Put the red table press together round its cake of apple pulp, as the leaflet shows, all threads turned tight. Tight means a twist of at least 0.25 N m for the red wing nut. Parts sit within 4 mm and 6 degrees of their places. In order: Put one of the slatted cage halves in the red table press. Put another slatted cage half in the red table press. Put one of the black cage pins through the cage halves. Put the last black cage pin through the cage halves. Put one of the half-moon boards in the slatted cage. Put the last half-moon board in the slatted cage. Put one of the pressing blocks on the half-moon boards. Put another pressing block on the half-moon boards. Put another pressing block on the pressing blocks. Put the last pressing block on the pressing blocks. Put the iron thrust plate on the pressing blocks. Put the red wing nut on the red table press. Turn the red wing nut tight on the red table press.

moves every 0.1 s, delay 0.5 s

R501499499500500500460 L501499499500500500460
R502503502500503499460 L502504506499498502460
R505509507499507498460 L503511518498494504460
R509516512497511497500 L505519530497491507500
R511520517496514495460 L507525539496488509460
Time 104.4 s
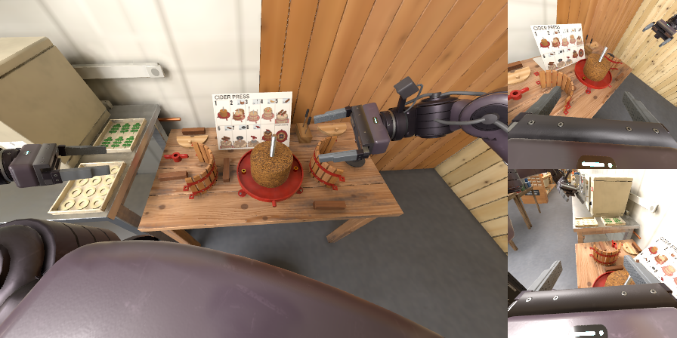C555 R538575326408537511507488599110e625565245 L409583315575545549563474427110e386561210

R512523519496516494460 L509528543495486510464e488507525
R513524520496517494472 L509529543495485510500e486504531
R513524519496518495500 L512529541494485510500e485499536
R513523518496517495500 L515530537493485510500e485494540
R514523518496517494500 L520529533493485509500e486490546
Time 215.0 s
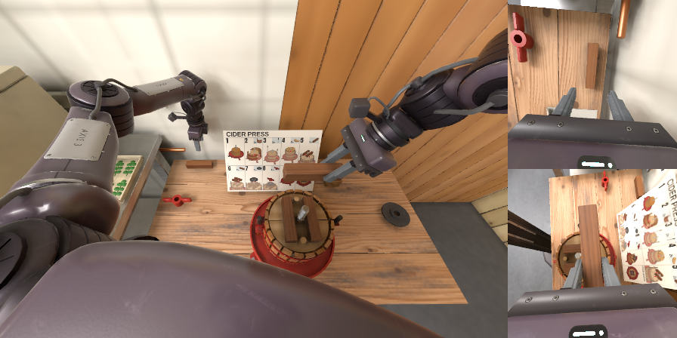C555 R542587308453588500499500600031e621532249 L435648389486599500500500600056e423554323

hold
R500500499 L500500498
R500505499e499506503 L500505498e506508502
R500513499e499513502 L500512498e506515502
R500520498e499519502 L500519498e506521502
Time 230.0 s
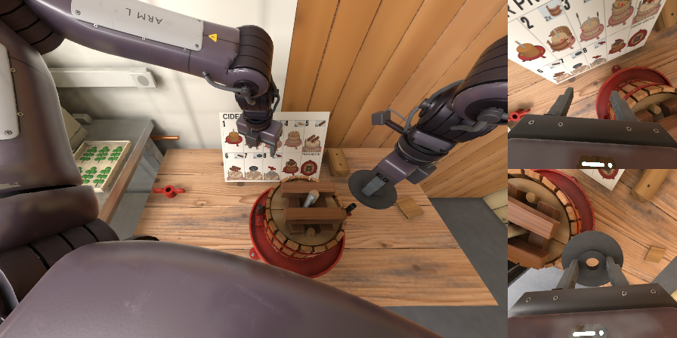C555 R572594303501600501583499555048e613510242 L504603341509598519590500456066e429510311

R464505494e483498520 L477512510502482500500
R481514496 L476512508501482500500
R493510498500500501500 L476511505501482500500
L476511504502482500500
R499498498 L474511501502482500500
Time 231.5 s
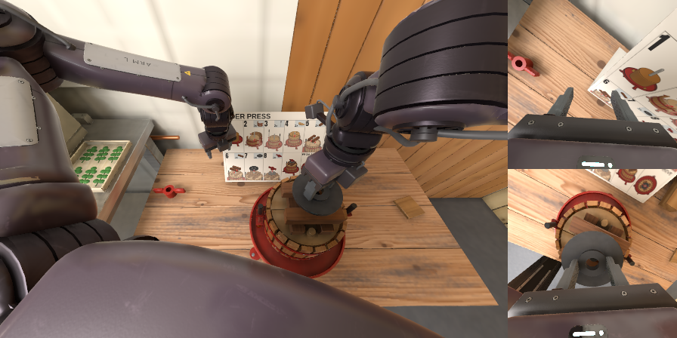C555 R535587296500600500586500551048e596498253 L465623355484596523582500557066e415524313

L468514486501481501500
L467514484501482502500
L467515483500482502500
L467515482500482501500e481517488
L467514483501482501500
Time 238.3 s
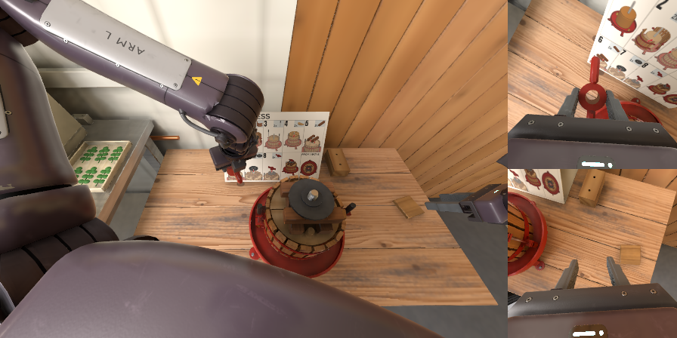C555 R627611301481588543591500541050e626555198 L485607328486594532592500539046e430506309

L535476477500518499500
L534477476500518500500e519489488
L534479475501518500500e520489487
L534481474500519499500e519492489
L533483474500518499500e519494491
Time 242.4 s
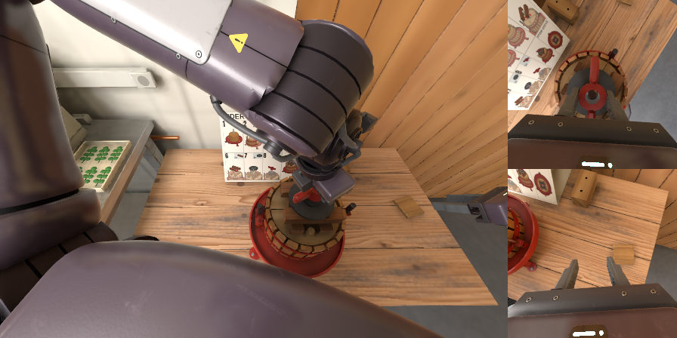C555 R632613301480587545592500540050e626554198 L536587297531594515543500410046e445497303

L499500498500517500500e498502502
L499500498500518500500
L498500498500518500500
L498500498500518500500
L498500498500518500500
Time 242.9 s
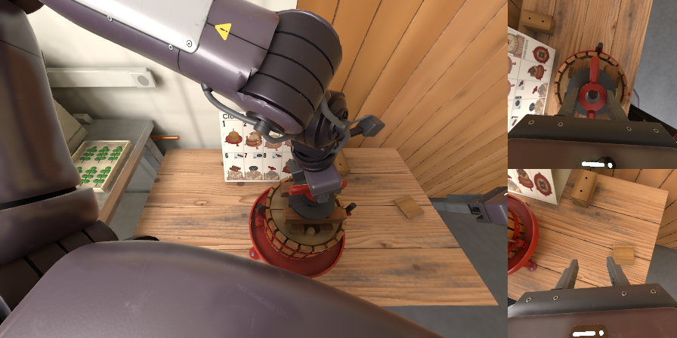C555 R632613301480587545592500540050e626554198 L536587297534594504510500400046e440499305

L498500498500517500500
L498500498500515500500e506498499
L498500498500512500500
L498500498500508500500
hold
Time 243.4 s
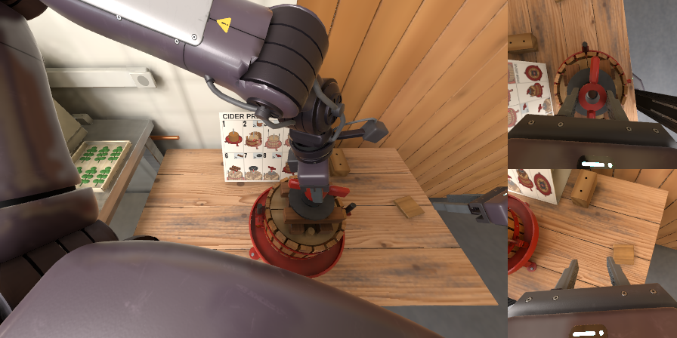C555 R632613301480587545592500540050e626554198 L536587297534594492476500403046e438500306

hold
L498498499
hold
hold
hold
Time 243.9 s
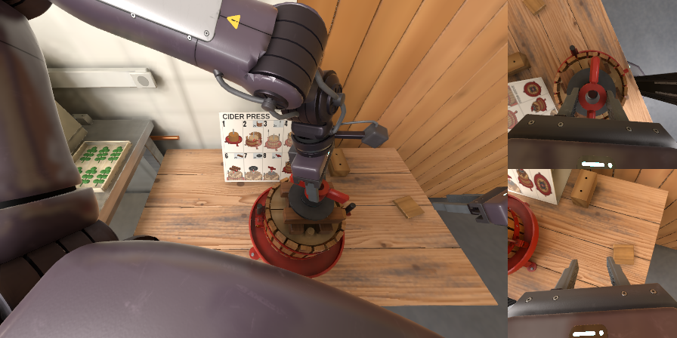C555 R632613301480587545592500540050e626554198 L536587296530594484452500412046e439500306

L498498499500500500500
hold
hold
hold
L498498499500500500516
L498499499
hold
L498499499500499500500
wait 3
L499494500
L499485499500500500460
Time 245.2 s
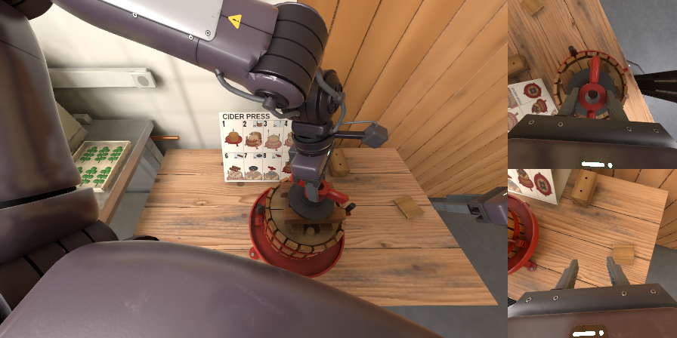C555 R632613301480587545592500540050e626554198 L536587297530594483451500413047e439500306

L497477497500500500460
L494473495500500499460
L487479489498500496500
L476490482496500494460
L474498482496500494460
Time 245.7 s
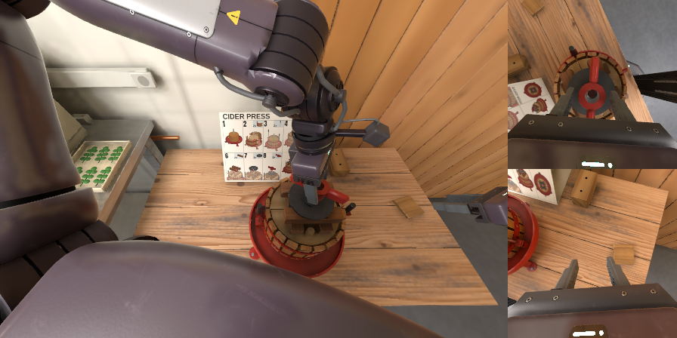C555 R632613302480587545592500540050e626554198 L536585297530594483451500413062e439500305

L481501486497500495468
R499499499 L490501492498500497500
L497500496
hold
hold
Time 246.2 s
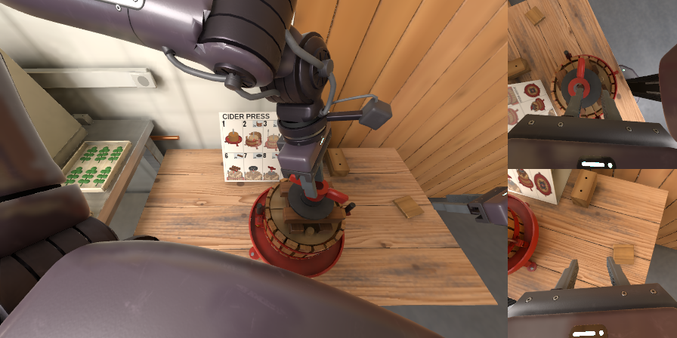C555 R632613302480587545592500540050e626554199 L529576291536591480451500413024e427500303

hold
hold
hold
hold
L499501500
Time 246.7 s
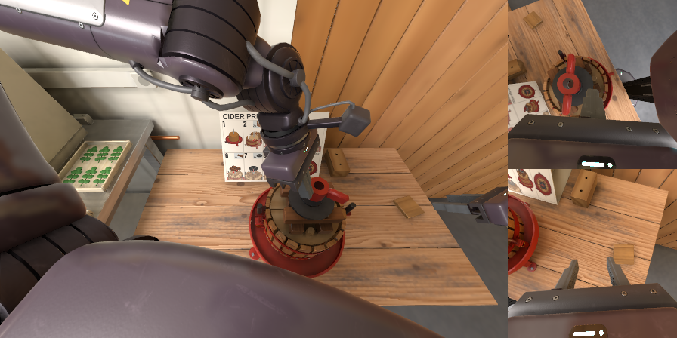C555 R632613302480587545592500540050e626554199 L526576288539589478451500413000e420503303

L499511500
L499521500e507503506
L498524501e507503506
L497521502
L495512507
L492503516
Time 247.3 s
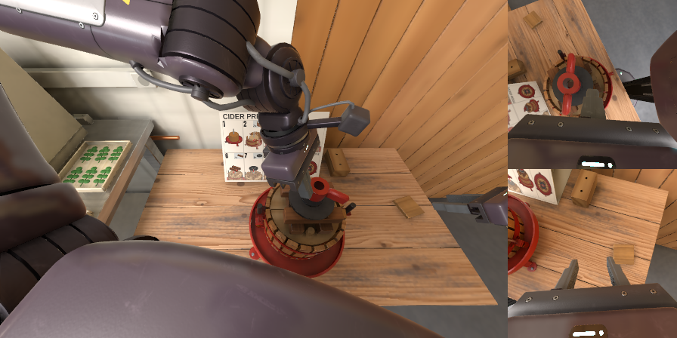C555 R632613302480587545592500540050e626554198 L526577288539589478451500413000e420504303

L493500525
L498500530
L510500533
L522500532
L533500524e536497510
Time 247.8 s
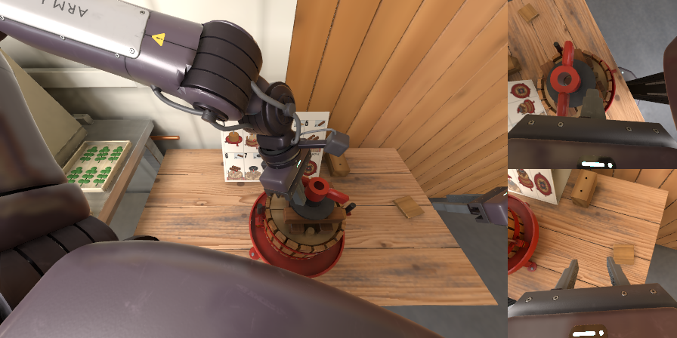C555 R632613302480587545592500540050e626554198 L525587290539589478451500413000e422506306

L539500511e541496508
L539500494e540498506
L536499480e535500504
L525499468e526499501
L513500461
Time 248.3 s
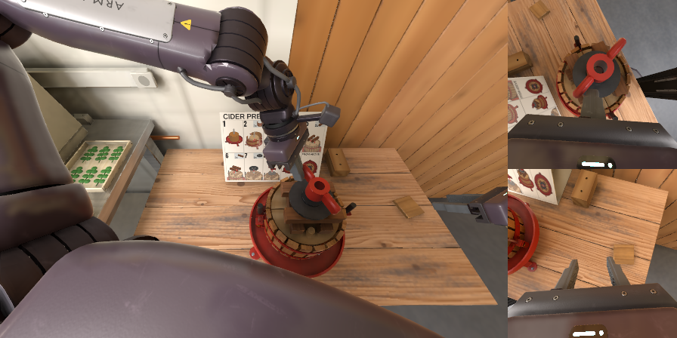C555 R633613302480587545592500540050e627554199 L529587307539589478451500413000e426507309

L498500458
L484500460
L471500469
L462500480
L457500495e460502495
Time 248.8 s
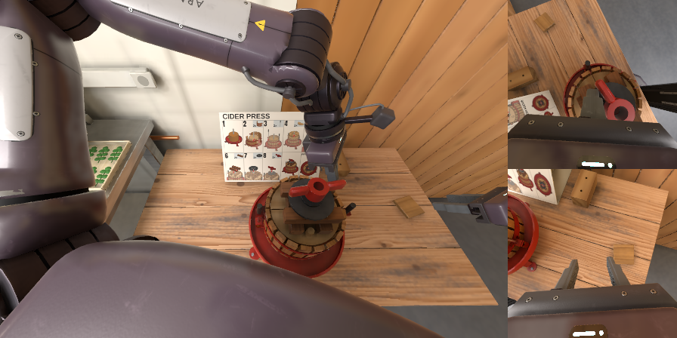C555 R632613301480587545592500540050e626555198 L548588302539589478451500413000e444506311

L458500510e458505493
L465501524e464508495
L476500533e475508497
L491500539e492505500
L505501541e508502505
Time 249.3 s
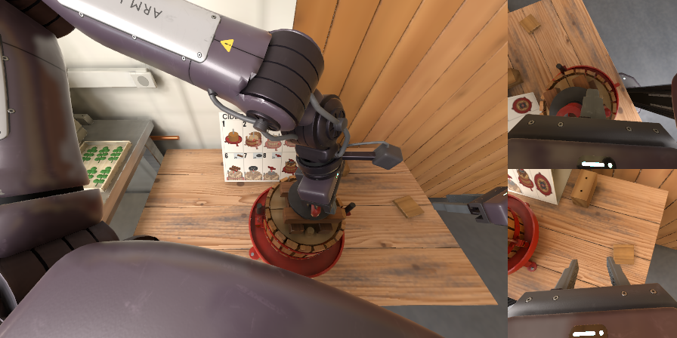C555 R632613302480587545592500540050e626554198 L538588284539589479452500413000e437505310

L520501535e524499509
L531500527e534498511
L538500512e540498510
L540500498e541498507
L536500483
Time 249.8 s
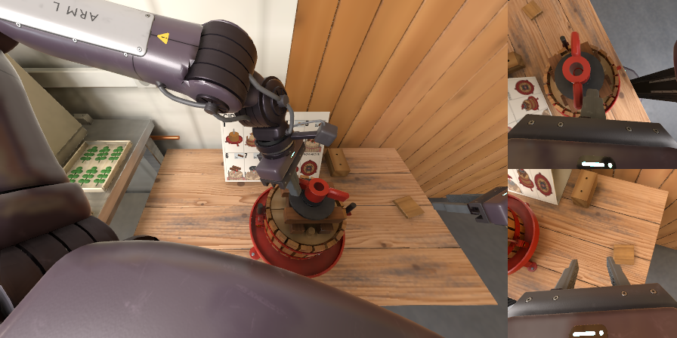C555 R633613302480587545592500540050e627554199 L524588298540589478451500413000e421509308

L529499471
L515499462
L502500457
L486500460
L473500466
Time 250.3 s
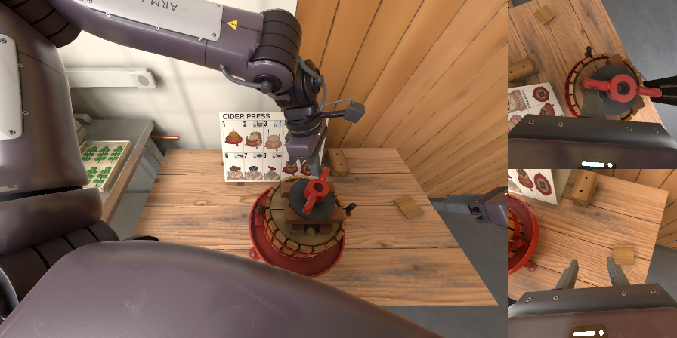C555 R632613301480587545592500540050e626554198 L541589309539589478451499413000e438508312

L463500479e470499497
L458500491e462501495
L459500507e459505495
L463501520e461508495
L474501532e472508496
